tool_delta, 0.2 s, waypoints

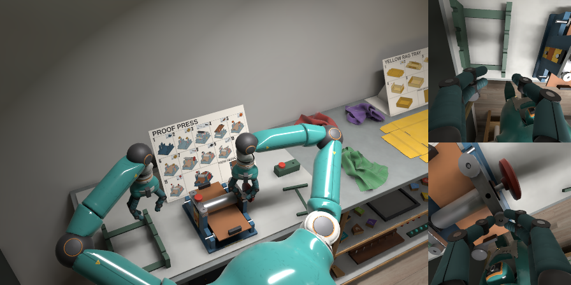R 102 1017 969, 0 100 1, 100 -1 2, 13, tips 0 -16 145, 12 15 146, -12 15 147. L -215 956 838, 0 100 -1, 90 1 44, 42, tips 0 30 145, 12 -29 147, -12 -29 147. Base. Camera 1177, 0 63 78, 100 0 0

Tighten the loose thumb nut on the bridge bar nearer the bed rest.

R501500500501500556487t500519491i500484493m500482493 L500500500i500500500m500500500 B500500500
